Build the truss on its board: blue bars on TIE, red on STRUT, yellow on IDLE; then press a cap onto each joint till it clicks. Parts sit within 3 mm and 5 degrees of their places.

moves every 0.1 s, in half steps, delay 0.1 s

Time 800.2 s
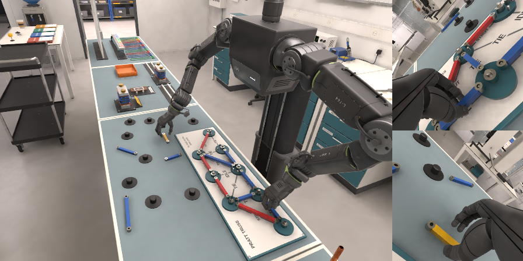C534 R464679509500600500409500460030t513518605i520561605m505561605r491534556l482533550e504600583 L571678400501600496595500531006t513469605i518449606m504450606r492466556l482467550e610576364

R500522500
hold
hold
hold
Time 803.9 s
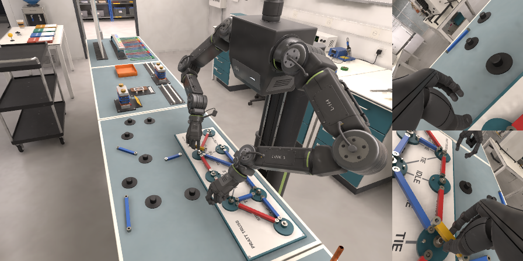C534 R506669470502599511490511401007t514522607i518544605m502539601r491534556l482533550e492609562 L520669397501600498595500531030t513482604i520439606m506439605r492466556l482467550e596587364

R571498438505454498500 L366496494
R572500437504452499500 L366496494e405540517
R572498435504452499500 L364496494501500503500
R576500432504452499500 L364498494
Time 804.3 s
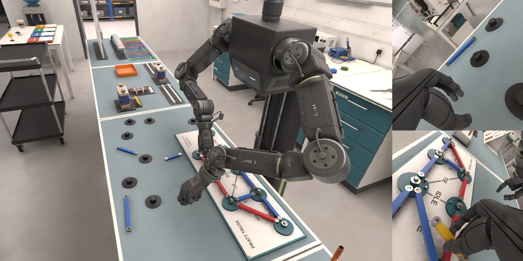C534 R518669459500599514518514403007t514522607i518544605m502539601r491534556l482533550e489613547 L497669396501600498595500531030t513482604i520439606m506439605r492466556l482467550e581597366

R578500430504454499500 L364498494
R575506434504458499500 L366498494
R568512442504464501500 L367496492499502502500
R548522460502474501500 L367498492e388504547
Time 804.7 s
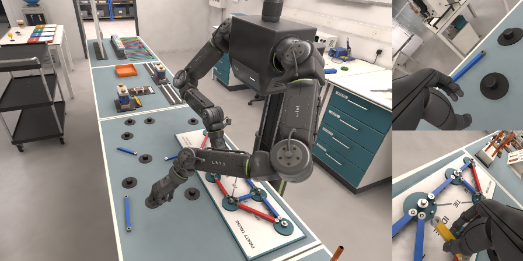C534 R531670447495598517543517411007t514522607i518544605m502539601r491534556l482533550e489616528 L473669394501600499595500530029t513482604i520439606m506439605r492466556l482467550e563602372

R529528479500484500500 L369498493e387496555
R513522494 L381508495499500502500e393496561
L399518498
L435530498
